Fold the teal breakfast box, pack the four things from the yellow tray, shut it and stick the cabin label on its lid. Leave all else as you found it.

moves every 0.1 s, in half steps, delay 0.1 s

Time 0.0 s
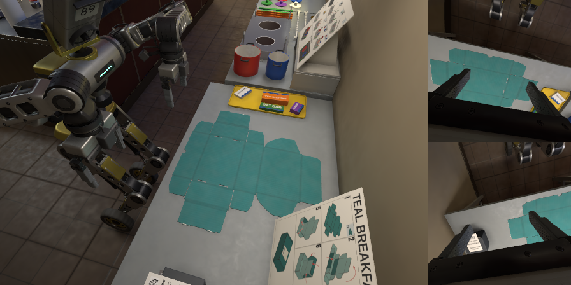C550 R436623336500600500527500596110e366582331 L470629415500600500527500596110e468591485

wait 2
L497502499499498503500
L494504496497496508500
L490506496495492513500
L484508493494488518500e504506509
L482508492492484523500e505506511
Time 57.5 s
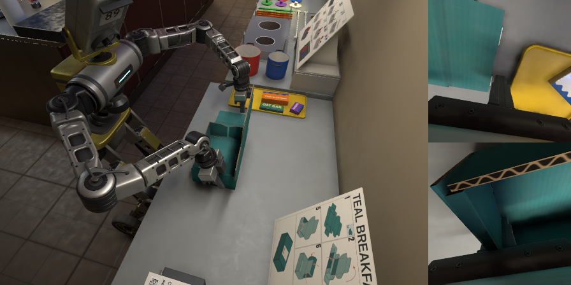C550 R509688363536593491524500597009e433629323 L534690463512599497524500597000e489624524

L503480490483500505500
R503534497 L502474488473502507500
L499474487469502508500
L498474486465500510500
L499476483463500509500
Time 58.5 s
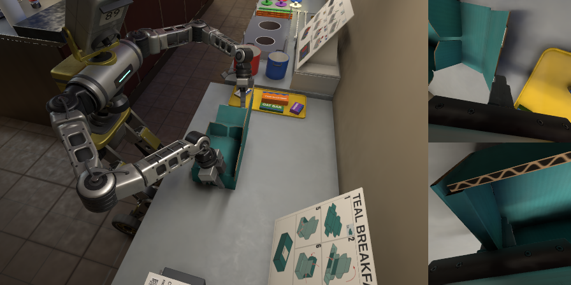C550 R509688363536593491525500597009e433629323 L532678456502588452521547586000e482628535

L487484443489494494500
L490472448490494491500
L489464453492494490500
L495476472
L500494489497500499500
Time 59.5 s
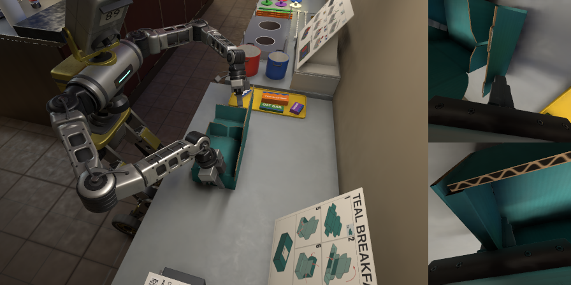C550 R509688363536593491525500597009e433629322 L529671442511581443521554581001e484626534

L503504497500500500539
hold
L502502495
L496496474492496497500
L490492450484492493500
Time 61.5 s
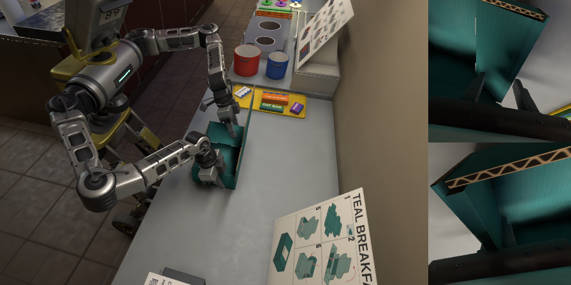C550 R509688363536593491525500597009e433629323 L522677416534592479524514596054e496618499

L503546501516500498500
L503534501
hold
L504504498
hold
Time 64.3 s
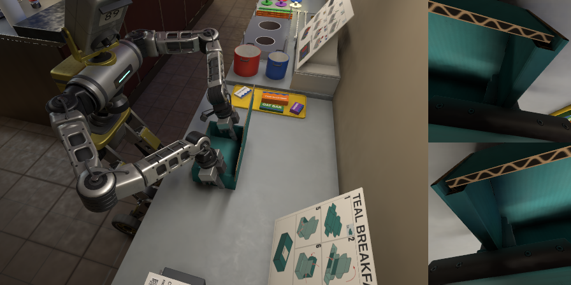C550 R508688363535593491525500597010e434629323 L523688420535593491524500597009e497621495

L506504498
hold
hold
R500500500500500500500 L500500500500500500500
hold
hold
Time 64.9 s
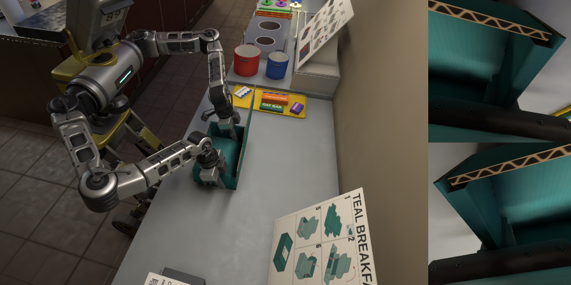C550 R509688363534594492524500597010e434629323 L523688420534594491524500597009e497621495

hold
R502502499500500500526 L502502499500500500540
L502502499500500500540
L502502499500500500540
L500502500499500498510
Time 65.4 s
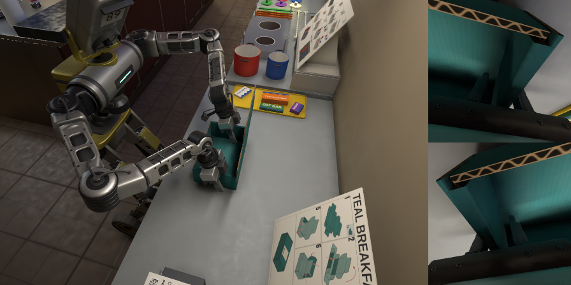C550 R509688363534594492524500597035e434629323 L524688420534594491524500597049e497621495

R500500500499500498500 L500500500
R499480498498500494500 L501480502500500496500
R497456499 L501454502
R498432501 L500430500
R498418501 L500420504
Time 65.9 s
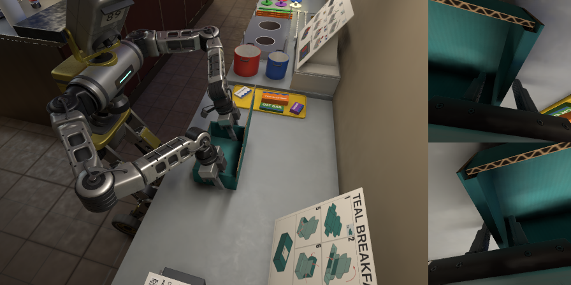C550 R509679363536593491524500597035e433626322 L524679420536593491524500597052e496617496

R491414493 L503420518501500502500
R475420486501500502500 L507432538500500506500e491464536
R445450471502500506500 L511462565503500512500
R416480454502500510500e424488462 L517492588505502517500
R403496447503500512500e408496460 L518514596506502519500
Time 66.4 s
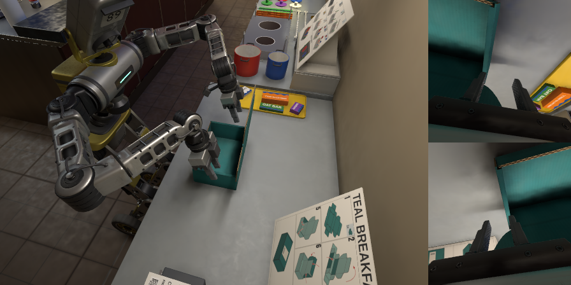C550 R498663357533594492524500597035e423619317 L526665433528596493525500597052e494610508

R400500446503500512500e405498468 L519524598506502519500
R400500446503500512500 L518532596506502519500
R400498446503500512500 L518534596505502517500
R400498446503500512500 L519532594505502517500e481514549
R405500448503500512500 L519532594507502517500e484512539
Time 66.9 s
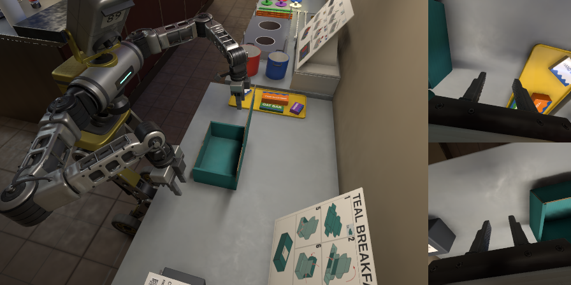C550 R471662342523597494524500597035e396620310 L531673459511599496527500596052e489616524

R441502468 L519534594507502517500e484514535
R478502489 L517532588505502517500e484514530
L512520556503500512500
L506506519
hold
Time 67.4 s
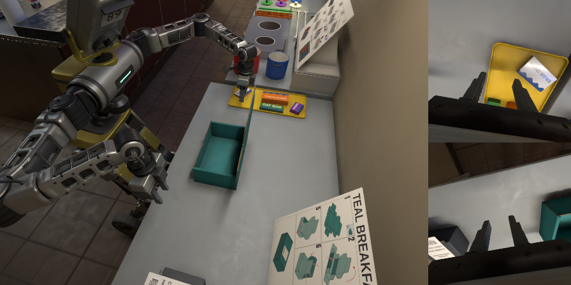C550 R463662338520598495524500597035e388621310 L534679477500600499528501596052e486618530

hold
hold
hold
R500498500 L497498499
hold
hold
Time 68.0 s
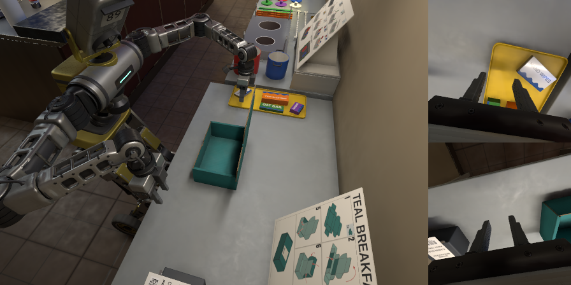C550 R463662338520598495524500597035e388621310 L534678476500600500528500596052e486618530

hold
B504500500
B516500500
B532500500
R504502498 B545500500
L502502499 B553500501
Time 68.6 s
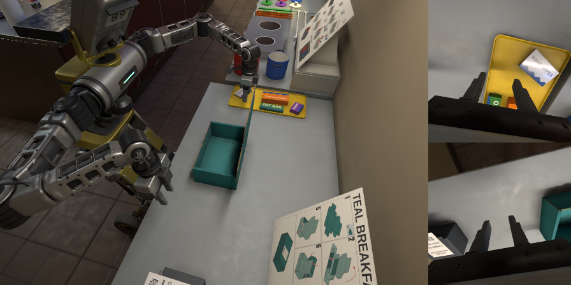C550 R469662337521598495524500597035e394621308 L540678475500600500528500596052e492618529

B555500501
B550500500
B538500500
B523500500
hold
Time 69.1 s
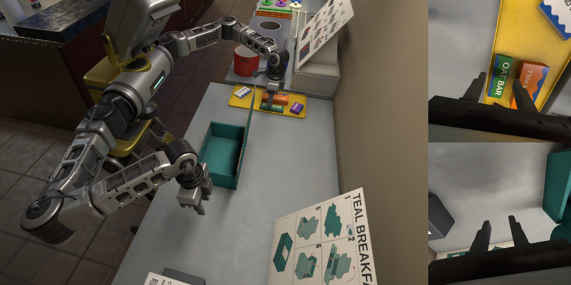C550 R497662329520598495524500597035e422621301 L567679468500600500528500596052e519618521

hold
hold
hold
hold
hold
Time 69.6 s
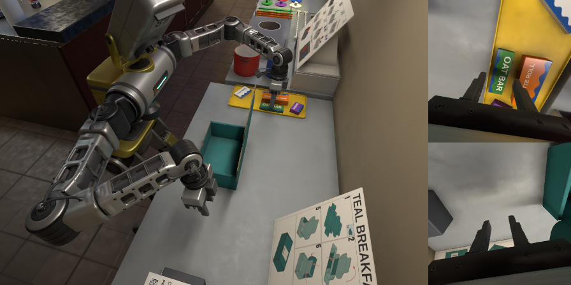C550 R497662329520598495524500597035e422621301 L567678468500600500528500596052e519618521

L503516501500500500497
L503534503
L503542503500502500497
L501538502
L500522500500500500497
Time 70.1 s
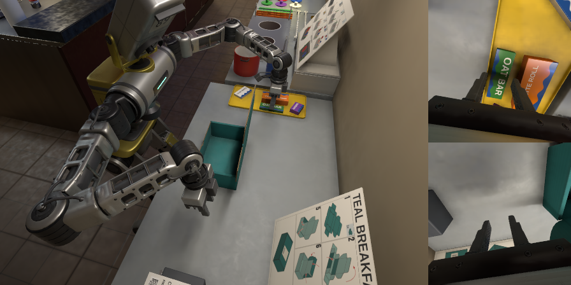C550 R497662329520598495524500597035e422621301 L568684468500600500528500596047e519620521

L500508500
L500500500500500500497
hold
L500500500500500500497
hold
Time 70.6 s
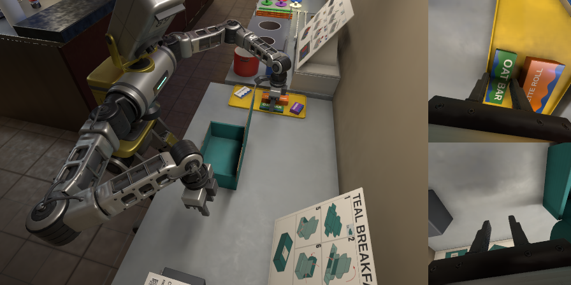C550 R497662329520598495524500597035e422621301 L568687468500600500528500596041e520622521

L500500500500500500497
hold
L500500500500500500497
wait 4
L498500501
hold
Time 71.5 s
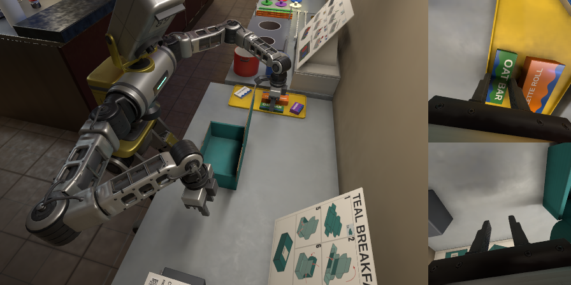C550 R497662329520598495524500597035e422621301 L568687468500600500528500596034e519622521

hold
hold
L500470500
L496440500
L475430491
L448440484
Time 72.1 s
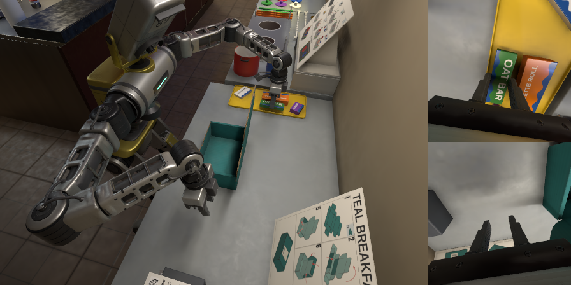C550 R497662329520598495524500597035e422621301 L567679468500600500528500596034e518618522

L423454475500498500500e483476522
L405466470e484478519
L396474467e487486516
L395474465e492486507
L401476458501498502500
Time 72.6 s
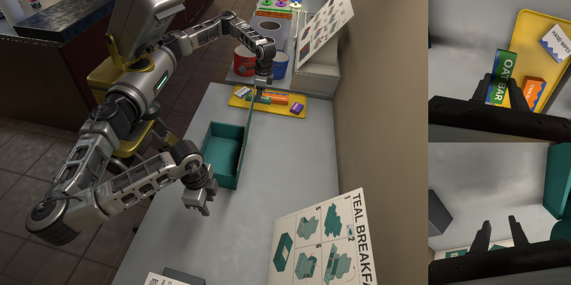C550 R497662329520598495524500597035e422620301 L546669461501600500527500596034e515614527

L407478447
L417482430
L429486417499498503500
L447492403e541476410
L461498395e539476393
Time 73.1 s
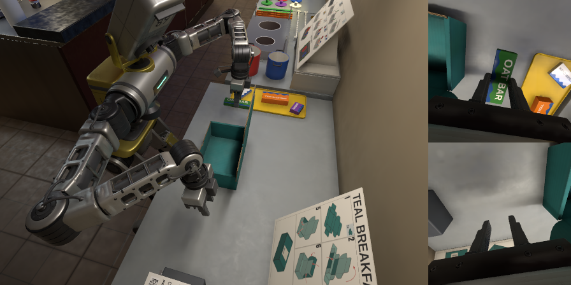C550 R497662329520598495524500597035e422620301 L523663445500600500526500597034e520610517

L471500391500498500500
L474500390
L475500391
L475502391
L477508395
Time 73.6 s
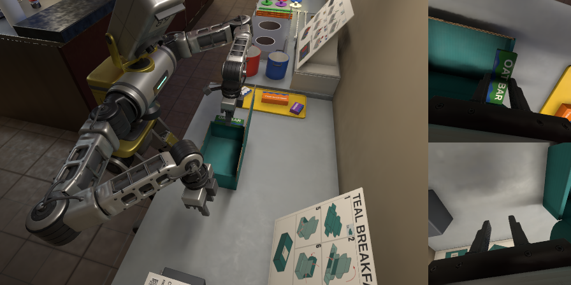C550 R497662329520598495524500597035e422620301 L514663414500600501525499597034e528606481

L478520405e490506402
L484544429497498499500e491514430
L491566452
L497580477
L500580494
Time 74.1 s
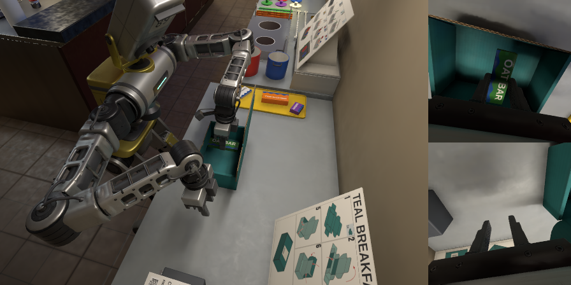C550 R497662329520598495524500597035e422621301 L510672395500600500524500597034e526609464

L500566500
L500544500
L500522500500500500500
hold
hold
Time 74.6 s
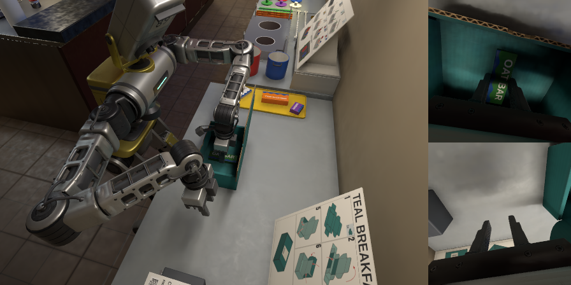C550 R497662329520598495524500597035e422621301 L509687394500600500524500597034e527618462

hold
hold
L500498500500500500537
hold
hold
hold
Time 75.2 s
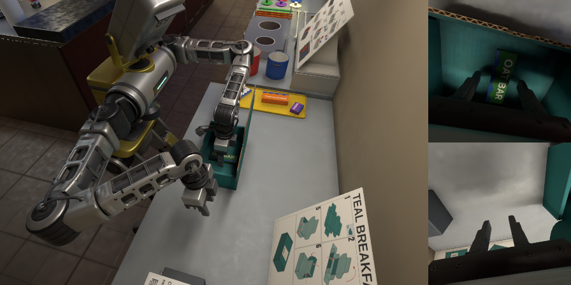C550 R497662329520598495524500597035e422621301 L509687394500600500524500597071e527618462

L501494502
L501462502
L502426504
L505410517e499448524
L509416537499500498500e500446543
L516438565498500496500
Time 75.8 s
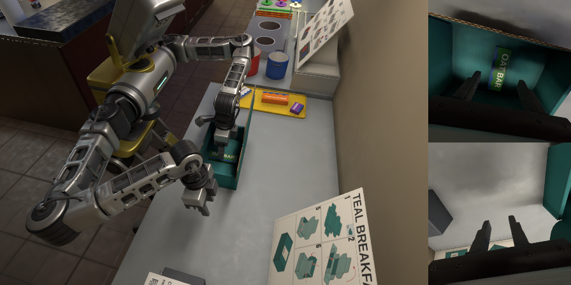C550 R497662329520598495524500597035e422621301 L510674395500600500524500597071e527611465

L520464585500500496500
L522484597500500496500
L524496600500500496500
L523500605500498496500
L525502604500498496500
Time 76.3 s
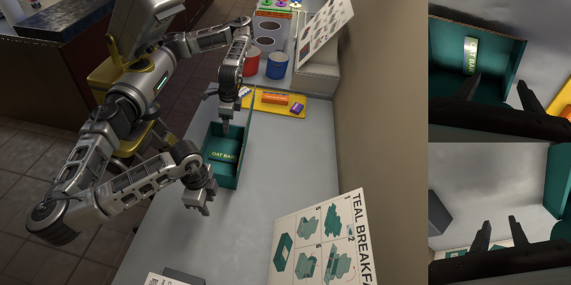C550 R497662329520598495524500597035e422621301 L516664420505600499524500597071e527606495

L530502600498500496500e472506611
L536504598500500496500
L547508593500498494500
L559514586500498494500
L569516578500500494500
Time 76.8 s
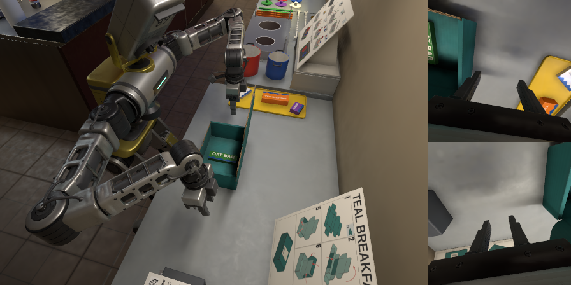C550 R497662329520598495524500597035e422620301 L526666447510599497523500597071e517610522

L576518570500500496500
L580522564500500496500
L583522561500498494500
L585522560500498494500e481512523
L585522560500500494500e486506514
